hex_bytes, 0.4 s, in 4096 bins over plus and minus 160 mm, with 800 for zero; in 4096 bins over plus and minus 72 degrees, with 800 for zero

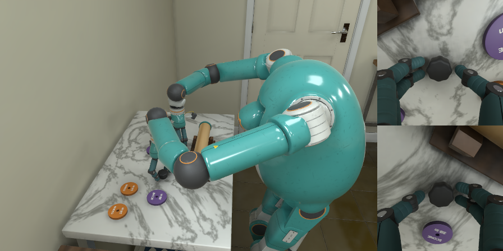R -66 699 1044, -1 100 0, 37 0 -93, 47, tips 0 -33 145, 12 32 147, -12 31 147. L -120 697 841, 0 100 1, -57 1 -82, 46, tips 0 32 145, 12 -31 146, -12 -32 146. Base. Camera 721, -2 51 86, 100 3 0

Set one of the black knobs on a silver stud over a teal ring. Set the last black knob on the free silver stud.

800800800800800800D098008907FF8007657F98007657F9800800800800800800D0A8007707FF8008A380080088E801800800800
